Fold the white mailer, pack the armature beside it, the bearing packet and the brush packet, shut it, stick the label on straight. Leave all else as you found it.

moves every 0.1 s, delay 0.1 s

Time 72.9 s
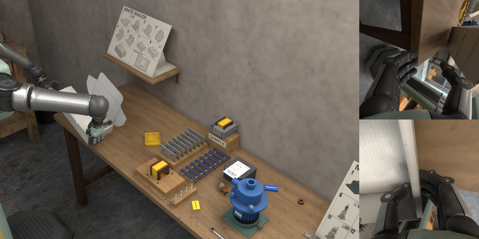C535 R386831667473592528564539434004t500487643i523507646m500508646r477508646e416722585 L313829756557557441540418460048t500556645i523490647m500490647r477490647e236727750

R500499499t500526484m500490495r500488495
hold
R501499499 L500498499
hold
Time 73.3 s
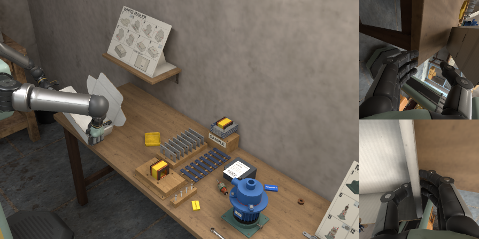C535 R386831667473592528564539434004t500487643i523507646m500508645r477508646e416722585 L313829756557557441540418460048t500556645i523490647m500490647r477490647e236727750

hold
hold
R499499499499500498500 L505500493
R499499499497500496500 L510502487
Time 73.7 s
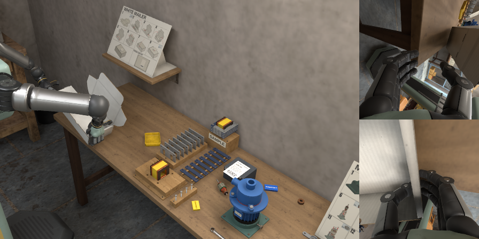C535 R386831667473592528564539434004t500487643i523507646m500508645r477508646e416722585 L313829756557557441540418460048t500556645i523490647m500490647r477490647e236727750

R498499500496500495500 L514503483
R498499501495500495500 L517503481
R499498501495500495500 L518501480
R499498501496500496500 L517500481
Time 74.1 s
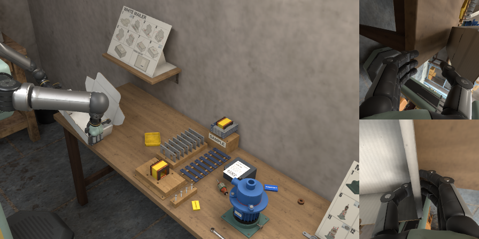C535 R385831667479595522567530432004t500487643i523507646m500508645r477508646e415721590 L319831750557557441540418460048t500556645i523490647m500490647r477490647e237728750

L515499483
R499499498500500499500 L512499486
R500499498 L507499491
hold
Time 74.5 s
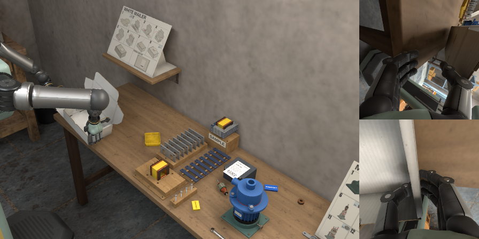C535 R385831668483597518568525431004t500487643i523507646m500508645r477508646e415720594 L325831743557557441540418460048t500556645i523490647m500490647r477490647e239729750

hold
hold
Rt500491500i500499500m500499500r500499500
Rt500475504m500499500
Rt500474504m500499500
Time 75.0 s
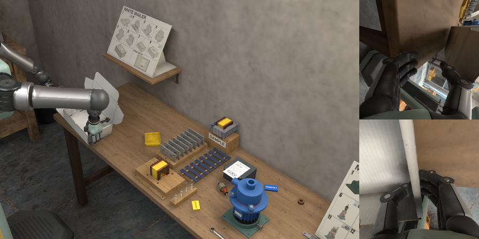C535 R385831668483597518568525431006t500484643i523507647m500508645r477508647e415720594 L326831742557557441540418460048t500556645i523490647m500490647r477490647e239729750

Rt500474503m500501500
R499500499500500500500t500476499i500501500m500501500r500501500 Lt500502500
Rt500481497 Lt500504500
Rt500489498 Lt500501500
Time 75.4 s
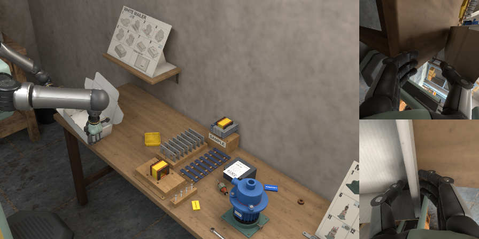C535 R385831668483597518568525431035t500455646i523507647m500508645r477508647e415720593 L326831742557557441540418460049t500556645i523490647m500490647r477490647e239729750

R500499499 Lt500499500
Rt500497500i500499500
Rt500497500
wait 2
R499498499496500497500 Lt500502500
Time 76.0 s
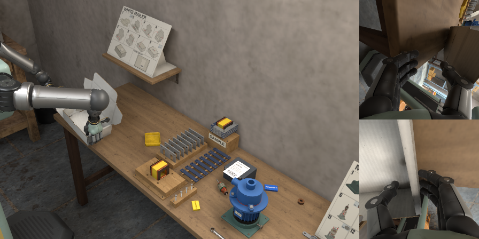C535 R385831668483597518568525431045t500446645i523507647m500508645r477508647e415720594 L326831742557557441540418460049t500556645i523490647m500490647r477490647e239729750

R499498500492500493500
R498499502490500491500t500499500 Lt500501500
R497500502490500490500e491493539 Lt500499500
R498501501489500489500
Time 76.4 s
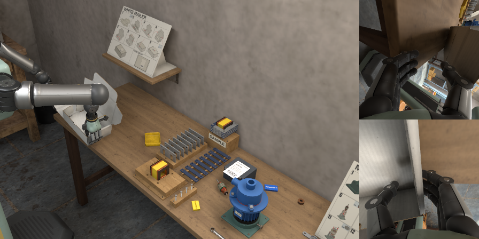C535 R385831668493600507569510429045t500445645i523507647m500508645r477508647e414719602 L326831742557557441540418460050t500557645i523490647m500490647r477490647e239729750

R498502501489500489500
R498503500490500490500t500499500
R499504500491500492500t500496500 Lt500502500
R500506499494500494500t500495501 Lt500504499
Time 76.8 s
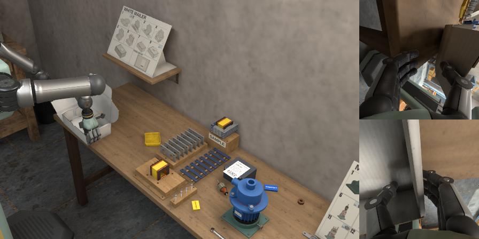C535 R384831669508599492569489429047t500443645i523507647m500508645r477508647e408718619 L326831742557557441540418460048t500556645i523490647m500490647r477490647e239729750

R500507498496500497500t500494501 Lt500507499
Rt500494501 Lt500510498
Rt500493500 Lt500510499
Rt500494499
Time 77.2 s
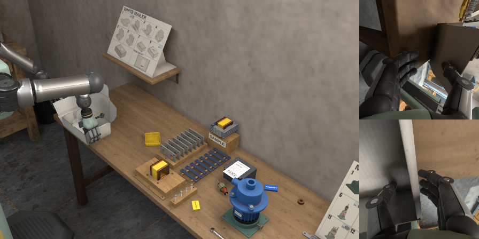C535 R385832669511599489569485429049t500441646i523507647m500508645r477508647e405718624 L326831742557557441540418460053t500560645i523490647m500490647r477490647e240729750

R499507498498500498500 Lt500504500
Rt500496498 Lt500498500
Rt500498497 Lt500492501
Lt500487501
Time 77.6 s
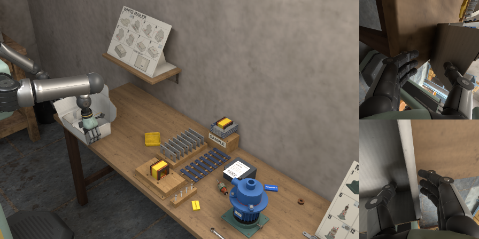C535 R385832668511599490569485429050t500441645i523507647m500508645r477508647e405718623 L326831742557557441540418460056t500563645i523490647m500490647r477490647e240729750

Rt500499498 Lt500486500
Rt500499500 Lt500488500
Rt500499502 Lt500496500
Rt500503504 Lt500506500
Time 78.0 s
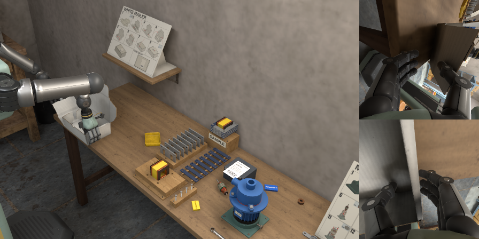C535 R384832669511599489569485429049t500442643i523507647m500508645r477508647e405718624 L326831742557557441540418460041t500549645i523490647m500490647r477490647e240729750

Rt500507505 L501498498t500514499
Rt500507505 L502491495500500499500t500518497
Rt500504504 L503483491t500519496
Rt500501502 L504481485499500499500t500518496
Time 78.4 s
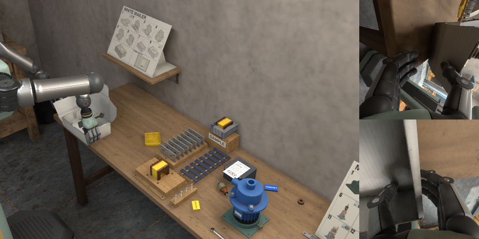C535 R384832669510599490569486429046t500445647i523507647m500508645r477508647e405718624 L326829741558556441539417460052t500560644i523490647m500490647r477490647e239728750

Rt500497499 L506482479498500499500t500513497
Rt500494496 L508485475498500498500t500503500
Rt500493494 L509488474t500490503
Rt500495493 L509491473498500498500t500477505
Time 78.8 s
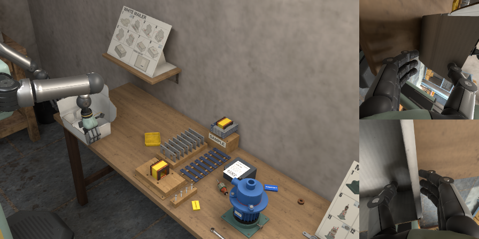C535 R384832669510599490569486429048t500442646i523507647m500508645r477508647e405718623 L329822732559554440538416462063t500571642i523490647m500490647r477490647e235725750

Rt500494493 L511493472t500469504
Rt500495496 L512498473499500499500t500467501
Rt500495501 L515501475t500476499
Rt500508506 L516502476501500501500t500494499
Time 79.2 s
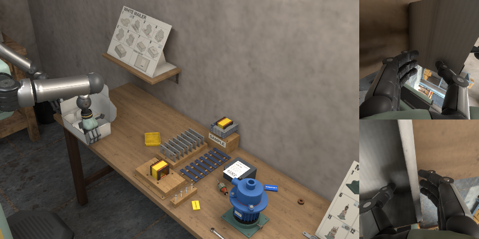C535 R385833668511599489569484429050t500440640i523507647m500508645r477508647e405719624 L334820721560551439536414464033t500541647i523490647m500490647r477490647e234726750

Rt500511506 L516502477502500502500t500518498
Rt500512506 L514503482505500505500t500527498
Rt500512506 L513502484509500508500t500527498e520491503
Rt500511505 L510502489512500512500t500526495e524485504
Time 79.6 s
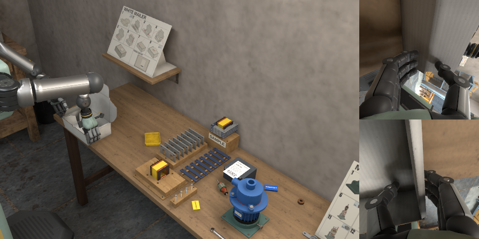C535 R384832669511599489569485429043t500448645i523508647m500508645r477509647e405718624 L340821713557557442541418459041t500549645i523490647m500490647r477490647e239727750

Rt500505504i500499499r500499500 L507503493515500515500t500525493
Rt500496501 L504504496516500516500t500520494
Rt500490498 L503505497517501516500t500510498
Rt500485494 L503505497517501516500t500493505
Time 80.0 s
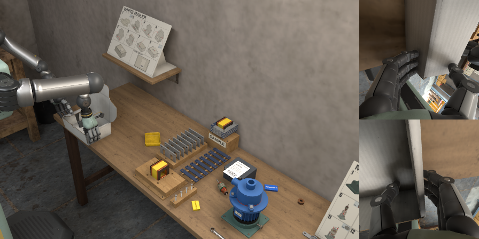C535 R384831669510599490569486429044t500447648i523508647m500509646r477509647e405718623 L343823710543579456556438445067t500575639i523490647m500490647r477490647e249721752

Rt500488494m500499500 L503505498516500516500t500482508
Rt500490493 L503505498516500516500t500476507
Rt500489493 L502505498517500516500t500470505
Rt500489495 L501507498517500515500t500465501e555489483
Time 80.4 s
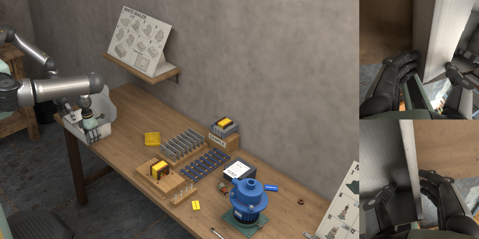C535 R385832668511599489569485429049t500442643i523507646m500508645r477508647e405718623 L344825709523594475566466433056t500564645i523490647m500490647r477490647e266715751

Rt500490499 L501509498516500515500t500468499i500501499m500501500r500501499
Rt500504504 L500509499512500512500t500479497i500502499m500502500r500502499
Rt500511507 L499509499508500508500t500498497m500503500r500503499
L499506500505500504500t500521498i500503499m500504500
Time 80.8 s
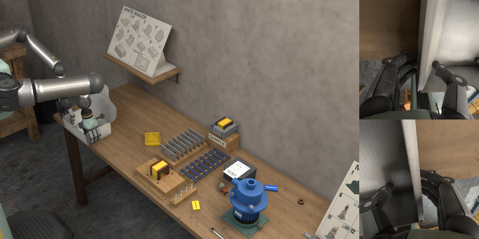C535 R385833668511599489569485429054t500437642i523507646m500508645r477508647e405718624 L344829709505600494570492429028t500536645i523490646m500490647r477490646e287712744

Rt500512506
Rt500512506 Li500500501m500499500r500499501
Rt500513505 Lt500515498i500499501m500498499r500498501
Lt500512499m500496499
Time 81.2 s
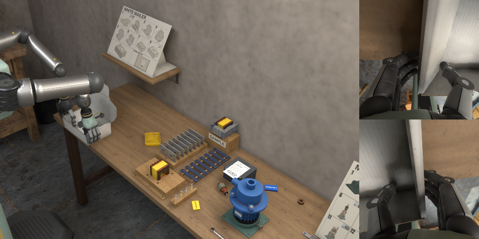C535 R384832669510599490569486429050t500441647i523508647m500508646r477509647e405718624 L343830709503600497570496429047t500557644i523491646m500492647r477491646e291713741

Rt500513501 Lt500508500m500498499r500499500
Rt500512498 L500501500t500503502m500499500
Rt500505496 Lt500496504m500501501
Rt500501495 L500501500t500488505
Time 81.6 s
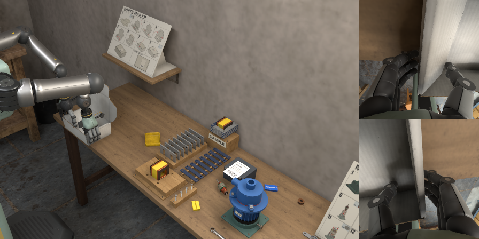C535 R384832669510599491569486429048t500443646i523508647m500509646r477509647e405718623 L344831709503600497570496429060t500566644i523490647m500489646r477490647e291713741

Rt500502494 Lt500481503m500501500
Rt500502497 Lt500478501
Rt500503500 Lt500485498
Rt500506505 Lt500494495
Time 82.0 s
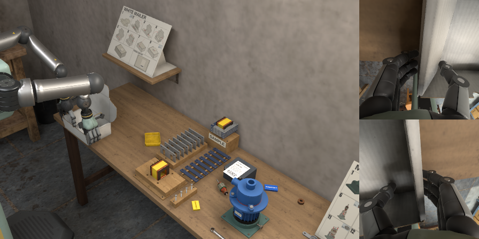C535 R384833669511599489569485429050t500441640i523507646m500508646r477508647e405719624 L344831709503600497570496429043t500551647i523490647m500490646r477490647e291713741

Rt500511506 Lt500504494
Rt500512506 Lt500513494
Rt500512506 Lt500523494
Rt500512506 Lt500518497
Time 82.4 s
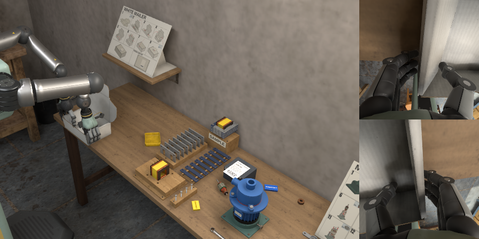C535 R384832669511599490569485429048t500443645i523508646m500508646r477508647e405718624 L344831709503600497570496429047t500555642i523490647m500490646r477490647e291713741

Rt500510505 Lt500507501
Rt500508503 Lt500491506
Rt500506501 Lt500484507
Rt500504497 Lt500475504
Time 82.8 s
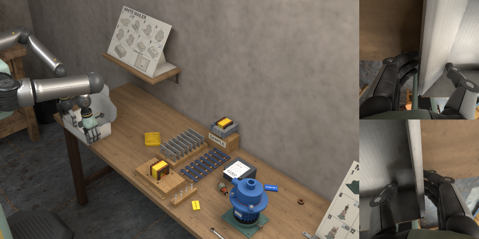C535 R384832669510599491569486429048t500443648i523508647m500508646r477509647e405718623 L344831709503600497570496429056t500564642i523490647m500490646r477490647e291713741

Rt500500495 Lt500475503
Rt500497493 Lt500466497
Rt500497493 Lt500467494
Lt500468492
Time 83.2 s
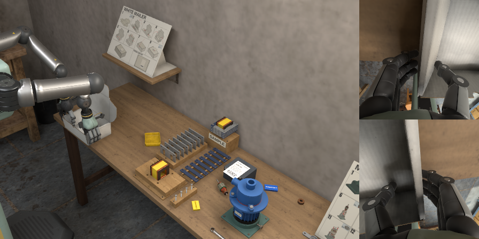C535 R384832669510599490569486429050t500441643i523507646m500508646r477508647e405718623 L344831709503600497570496429035t500543646i523490647m500490646r477490647e291713741

Rt500501500 Lt500471489
R499502498t500508506 Lt500477491
Rt500511507 Li500502499m500502500r500502500
Rt500511506 Li500504497m500504499r500504499
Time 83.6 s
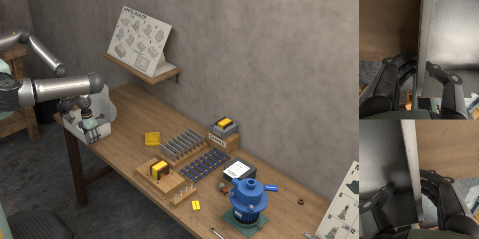C535 R384833669511599489569484429051t500439641i523507646m500508646r477508647e405719624 L344831709503600497570496429011t500517641i523488648m500488647r477488647e291713741

Rt500512506 Li500506496m500506499r500506498
Rt500512506 Li500507496m500507498r500507497
Rt500512506 Li500507497m500507498r500507497
Rt500511504 Lt500497500i500500501m500501500r500501500
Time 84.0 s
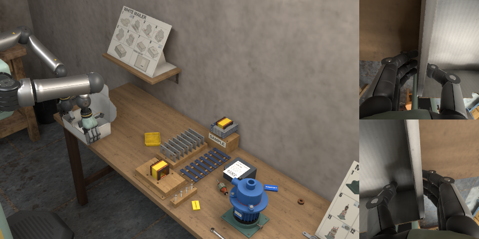C535 R384832669510599490569486429048t500442647i523507646m500508646r477508647e405718624 L344831709503600497570496429005t500513639i523490646m500490647r477490647e291713741

Rt500509502 L500499499t500499502i500504499m500507497r500506498
Rt500508499 L500499498500499500500t500489497i500510496m500512494r500511495
Rt500504496 Lt500481492i500514494m500516493r500515493
Rt500497494 Li500512494
